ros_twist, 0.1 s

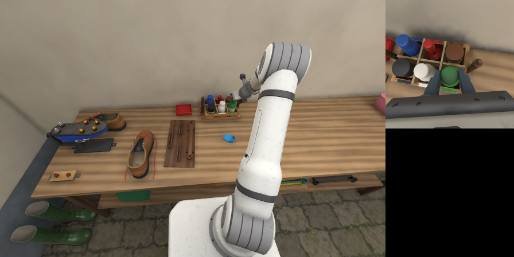R 728 -177 140, 55 13 -82, 23 -97 0, 35. Base. Head -5 50. Camera 1 143 761, 64 -5 -77, -9 -100 0

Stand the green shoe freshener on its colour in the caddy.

twist: {linear: {x: -0.001, y: -0.001, z: -0.063}, angular: {x: 0.00, y: 0.00, z: 0.00}}
gripper: {position: 0.031}
cmd_vel: {linear: {x: 0.000, y: 0.000}, angular: {z: 0.00}}
head: {pan: 0.00, tilt: 0.00}
